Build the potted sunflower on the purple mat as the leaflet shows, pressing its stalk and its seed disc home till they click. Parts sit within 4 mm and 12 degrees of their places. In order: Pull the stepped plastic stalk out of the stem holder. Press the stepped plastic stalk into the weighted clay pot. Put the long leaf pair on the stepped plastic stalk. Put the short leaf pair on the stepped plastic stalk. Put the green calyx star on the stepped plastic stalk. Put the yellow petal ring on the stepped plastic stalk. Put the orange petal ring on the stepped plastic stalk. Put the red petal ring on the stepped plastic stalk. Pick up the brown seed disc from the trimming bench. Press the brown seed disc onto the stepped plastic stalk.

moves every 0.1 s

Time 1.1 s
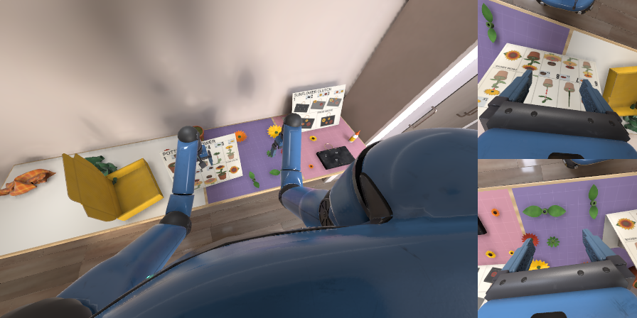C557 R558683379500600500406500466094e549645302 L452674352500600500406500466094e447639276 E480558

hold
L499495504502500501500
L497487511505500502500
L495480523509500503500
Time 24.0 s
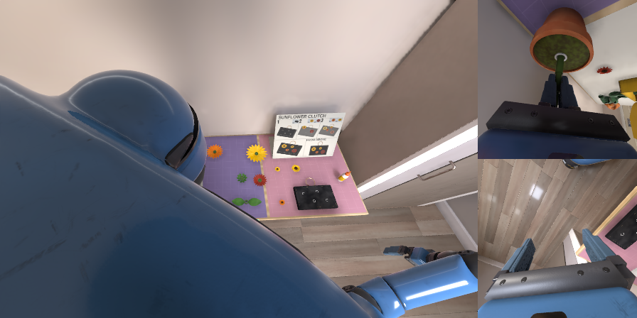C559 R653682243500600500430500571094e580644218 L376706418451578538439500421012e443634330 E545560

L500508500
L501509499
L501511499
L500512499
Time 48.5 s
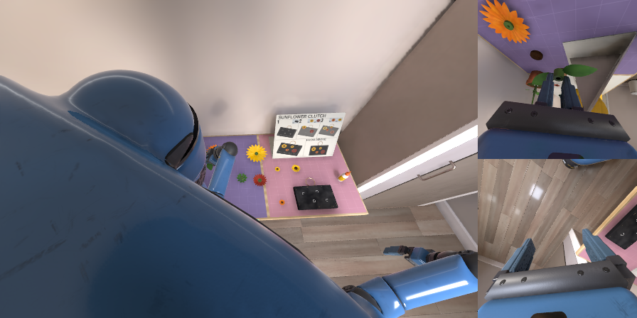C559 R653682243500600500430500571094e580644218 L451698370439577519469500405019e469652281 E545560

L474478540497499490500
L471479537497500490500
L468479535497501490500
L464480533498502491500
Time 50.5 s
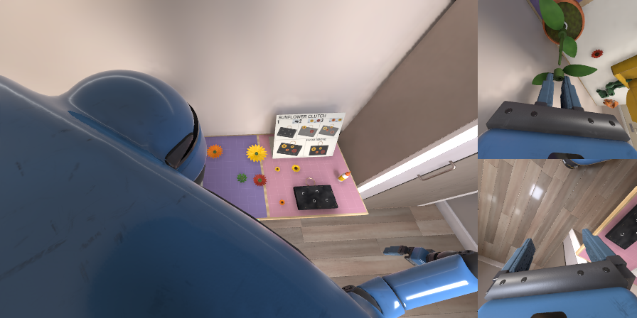C559 R653682243500600500430500571094e580644218 L375672419461587530438500421019e439631333 E545560

hold
hold
L500506500500502500500
L501512500500504500500
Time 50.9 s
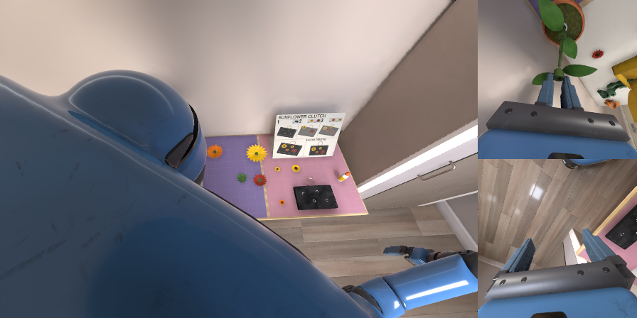C559 R653682243500600500430500571094e580644218 L375674419461587531437499423019e439631333 E545560

L500517500
L500519500
L500520500
L500520500
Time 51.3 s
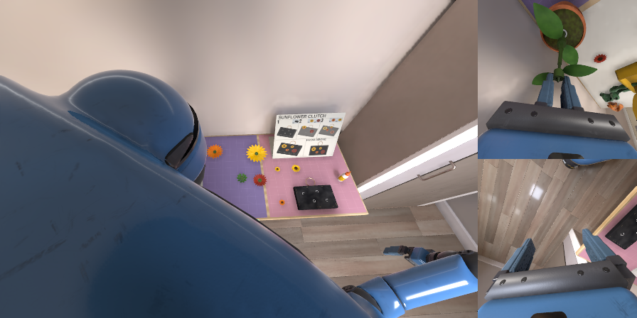C559 R653682243500600500430500571094e580644218 L375682419462587531436499423019e439631332 E545560

L500517500
L500513500
L500507500
hold
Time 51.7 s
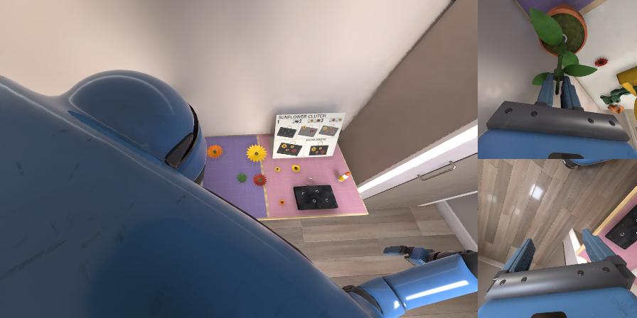C559 R653682243500600500430500571094e580644218 L375688419462587531436499423019e439631333 E545560

L500500500
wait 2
L500507500
L500515500
L500518499
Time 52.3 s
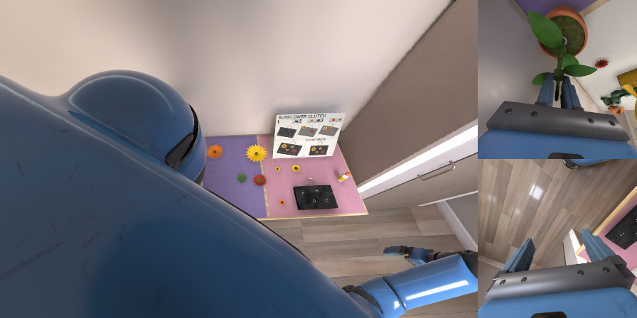C559 R653682243500600500430500571094e580644218 L375691419462587531436499423019e439631333 E545560

L500518500
L500514500
L500509500
hold
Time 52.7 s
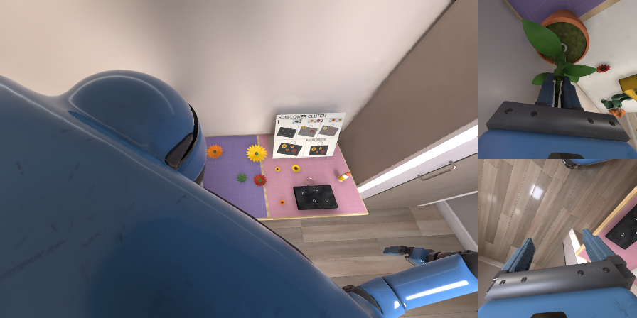C559 R653682243500600500430500571094e580644218 L375697419462587531436499423019e439630334 E545560

L500500499500500500517
hold
hold
L500500500
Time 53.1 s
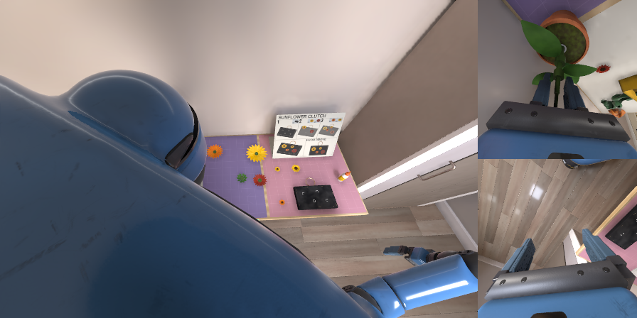C559 R653682243500600500430500571094e580644218 L375697419462587531436499423035e439630334 E545560

hold
hold
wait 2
L506494495
L513487489
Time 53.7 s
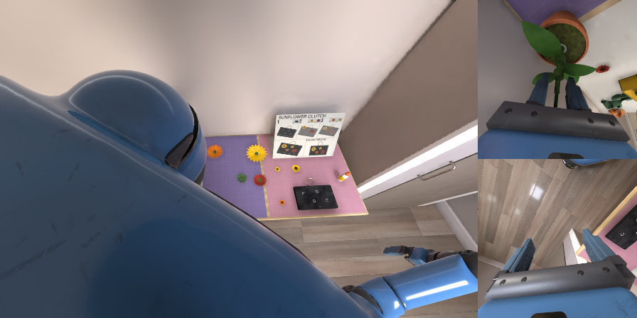C559 R653682243500600500430500571094e580644218 L376696418462587531436499423036e440631332 E545560

L518484485
L520483484500501500495
L527488484500502500500
L534496486500504500500
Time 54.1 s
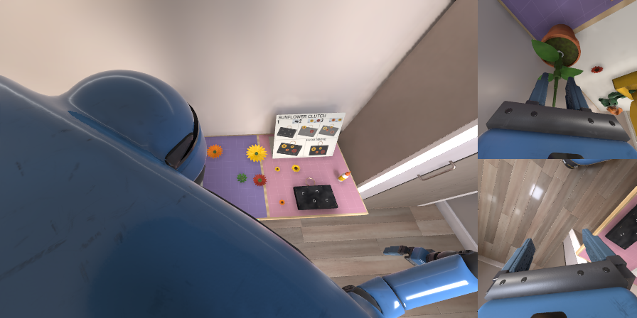C559 R653682243500600500430500571094e580644218 L385690411462587532435500424036e447640323 E545560

L542506488499506500500
L548513489499507499500
L550517488500508499500
L550517488500509499500
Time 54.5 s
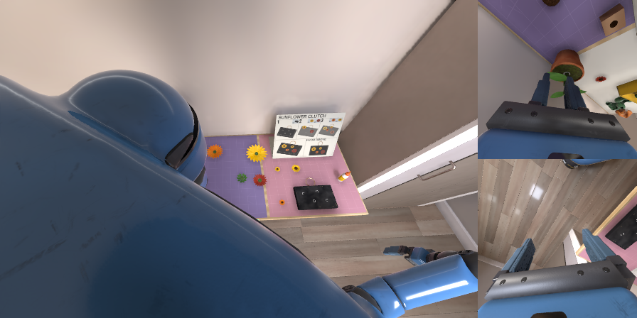C559 R653682243500600500430500571094e580644218 L406694406466587535427499432031e457647312 E545560

L550517488499509499500
L549518487499510499500
L549518486499510499500
L549517485499510499500
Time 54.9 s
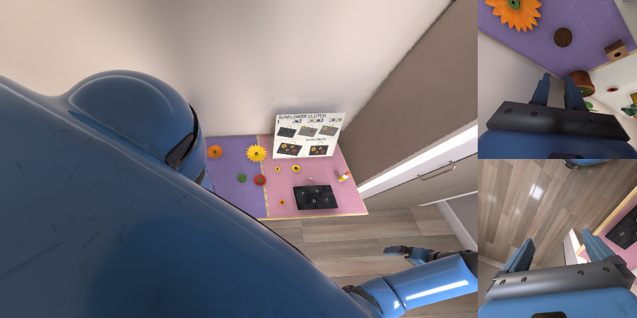C559 R653682243500600500430500571094e580644218 L428702400473588538418499443031e465650300 E545560

L548516484500511499500
L548516482500511499500
L548515480499511499500
L548514479499510499500
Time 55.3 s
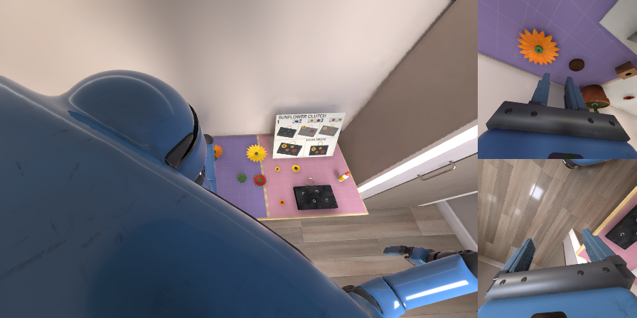C559 R653682243500600500430500571094e580644218 L449709392480589542409499458031e469652288 E545560

L547513478499510499500
L546513477499511499500
L546512475499511499500
L546512473499510499500
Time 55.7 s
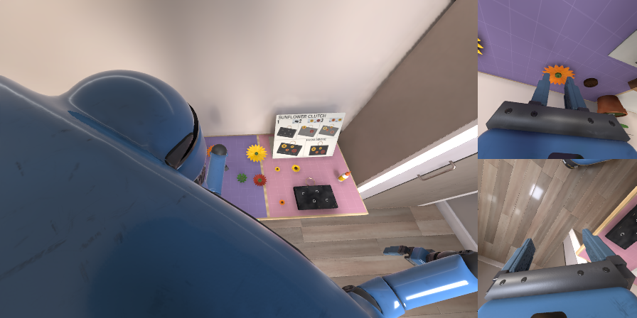C559 R653682243500600500430500571094e580644218 L470715381487589543404499472031e469652277 E545560

L545511472499510499500
L544510471499509499500
L543510469499509499500
L541510469499509499500
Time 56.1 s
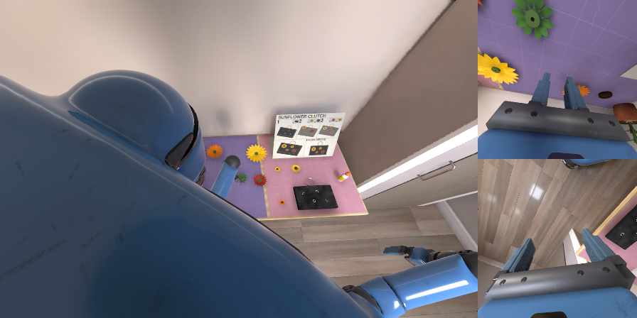C559 R653682243500600500430500571094e580644218 L490720368493590543401499486031e464651270 E545560

L537511472499507499500
L531511476499505499500
L522510483499504499500
L512508491
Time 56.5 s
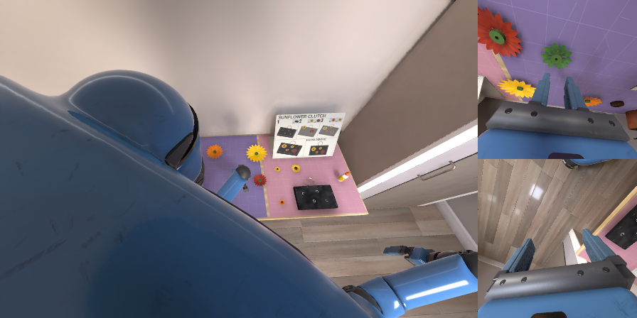C559 R653682243500600500430500571094e580644218 L503724357497590543400499495031e459650269 E545560

L505504496500501499500
L502501499
hold
hold
hold
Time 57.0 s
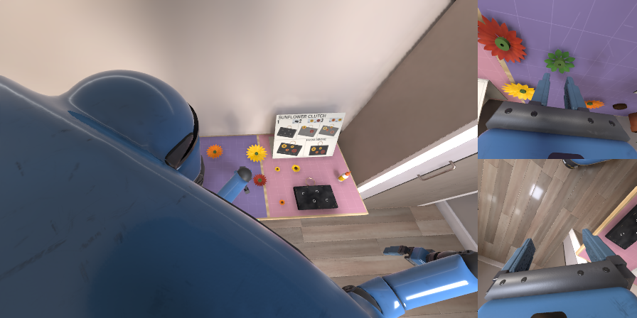C559 R653682243500600500430500571094e580644218 L505725356499590543400500496031e459650269 E545560

L500508503499500500500
L500516506
L500518505
L500516502
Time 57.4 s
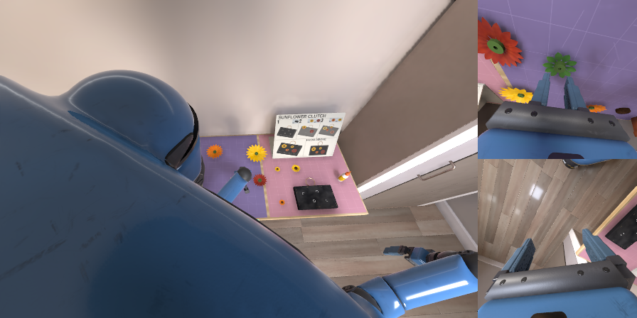C559 R653682243500600500430500571094e580644218 L505731358498591542400500496031e461651272 E545560

L500512501
L499509500
L499505499
hold
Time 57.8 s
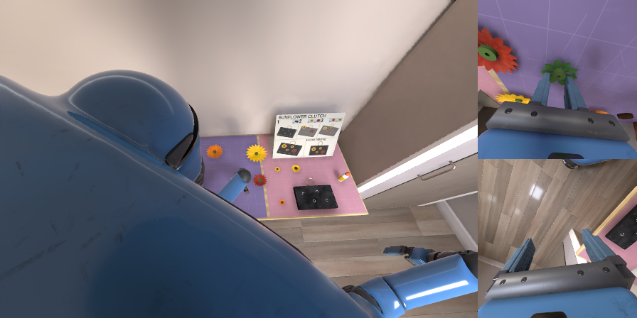C559 R653682243500600500430500571094e580644218 L505735358499591542400500496031e462651273 E545560

hold
L500500500500500500469
hold
hold
hold
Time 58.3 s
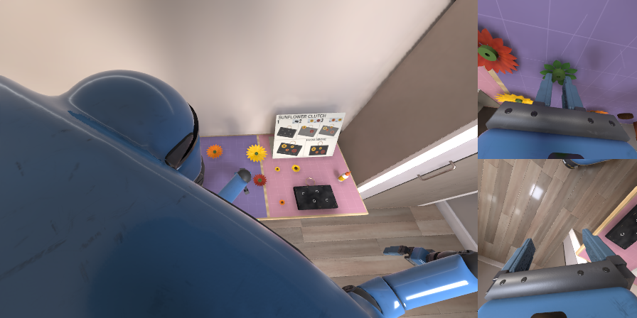C559 R653682243500600500430500571094e580644218 L505735358499591542400500496023e462651273 E545560

hold
hold
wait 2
L500490500
L499480500
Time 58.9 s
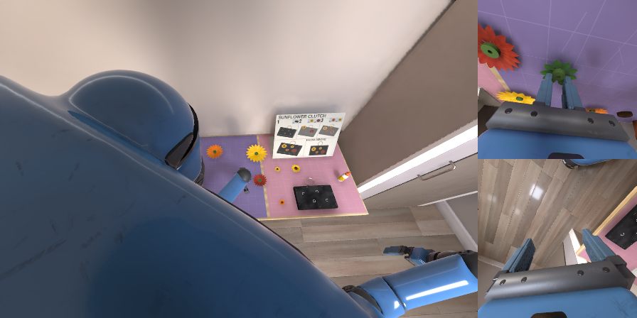C559 R653682243500600500430500571094e580644218 L505732358499591542400500496023e462651273 E545560

L495473503500499500500
L489469508500498500500
L480466516500496501500
L472467523500495501500
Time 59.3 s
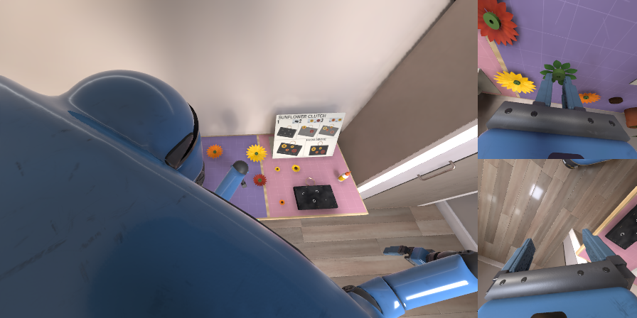C559 R653682243500600500430500571094e580644218 L498718363497591542400500492023e462651270 E545560

L467469527500495500500
L464472528500495500500
L462474528500494501500
L461475528500494501500
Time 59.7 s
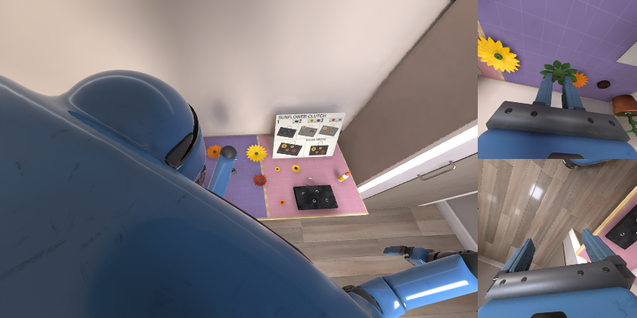C559 R653682243500600500430500571094e580644218 L482706375494591541401500484023e467651272 E545560

L460476527500494501500
L459477527500493501500
L458478526500493501500
L458479525500493500500
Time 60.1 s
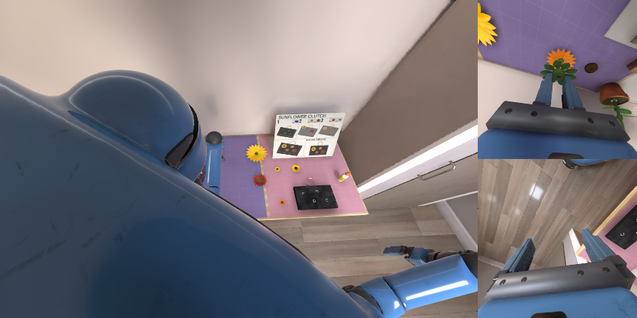C559 R653682243500600500430500571094e580644218 L464696387490591540403500475023e470652282 E545560

L457480525500493500500
L456480524500493501500
L456481522500493501500
L455481521500493500500
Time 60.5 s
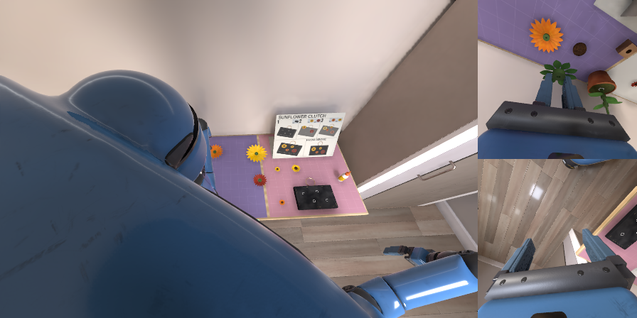C559 R653682243500600500430500571094e580644218 L445687397486591539406500465023e468651296 E545560

L454481521500494500500
L454482520500494501500
L453483518500493501500
L452483517501493500500
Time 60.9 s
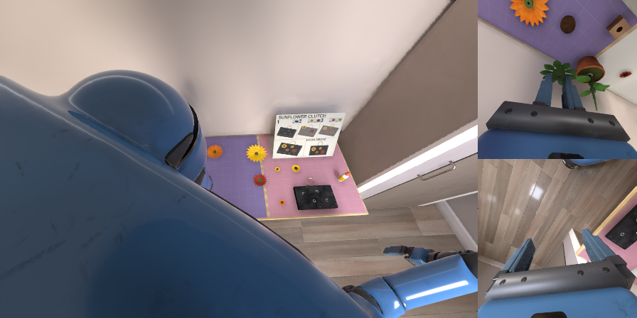C559 R653682243500600500430500571094e580644218 L424680406482591537410500456023e461648310 E545560

L452484516501494500500
L452485515500494501500
L451486514500494501500
L451486513500494500500
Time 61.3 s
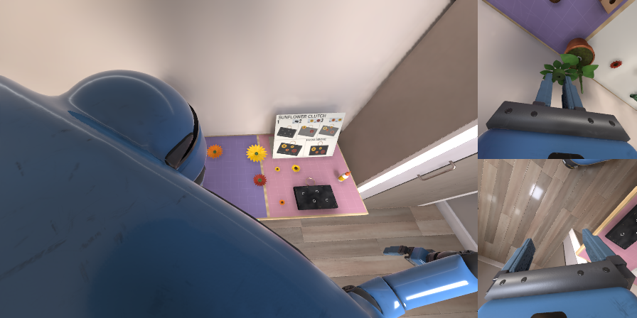C559 R653682243500600500430500571094e580644218 L402673413478591536415500448023e451641322 E545560

L450488512500495500500
L450490511500495500500
L455493510500496500500
L463497508500497501500
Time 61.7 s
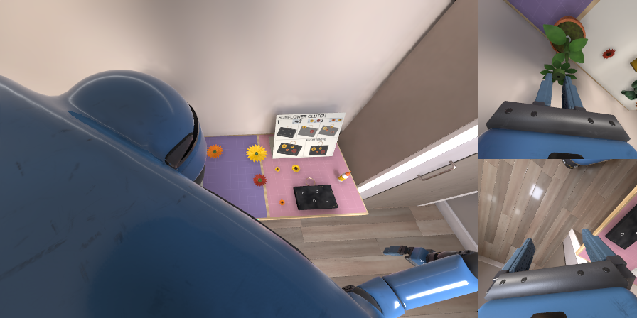C559 R653682243500600500430500571094e580644218 L381670418476591534419500442023e439632332 E545560

L475502505501497501500
L486505502
L495504501
hold
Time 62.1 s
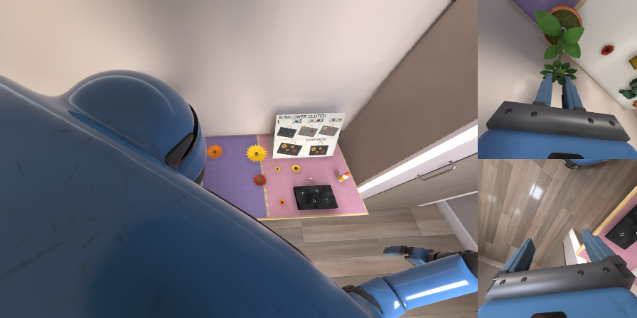C559 R653682243500600500430500571094e580644218 L376671419475591534420500440023e435628334 E545560

hold
hold
hold
L499507500
L499514500
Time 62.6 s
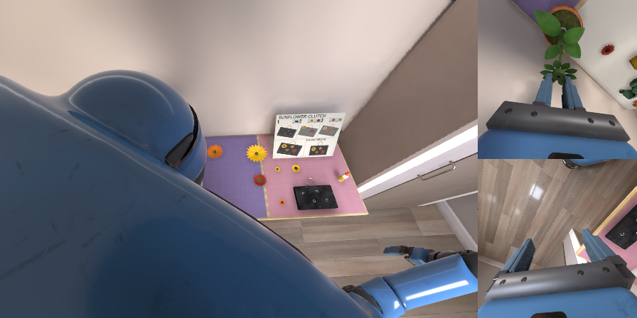C559 R653682243500600500430500571094e580644218 L376673419475591534420500440023e435628334 E545560

L500514500
L500510500
L500505500
hold
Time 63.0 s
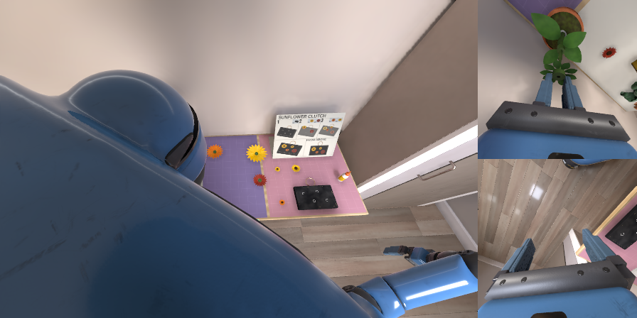C559 R653682243500600500430500571094e580644218 L375677419475591534420500440023e435629334 E545560

hold
L500507500
L500515500
L500517500
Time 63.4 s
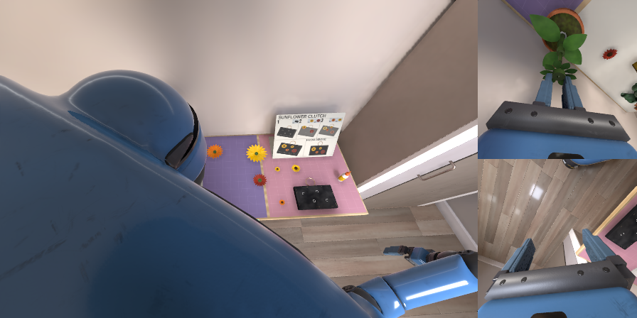C559 R653682243500600500430500571094e580644218 L375681420475591534420500440023e435629334 E545560

L500517500
L500513500
L500508500
hold
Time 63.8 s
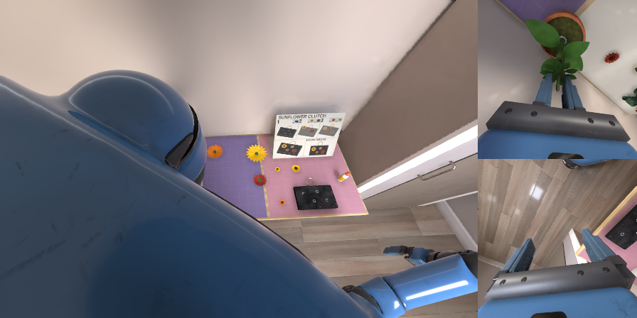C559 R653682243500600500430500571094e580644218 L375687419475591534420500440023e435628334 E545560

L500501499500500500511
hold
hold
hold
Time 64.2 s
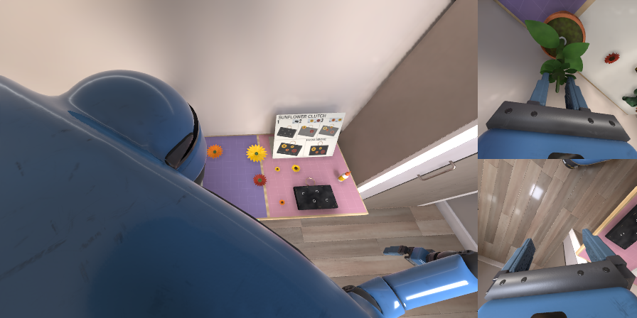C559 R653682243500600500430500571094e580644218 L375687419475591534420500440034e435629334 E545560

hold
hold
L503490497
L506481493500500500496
L507475491
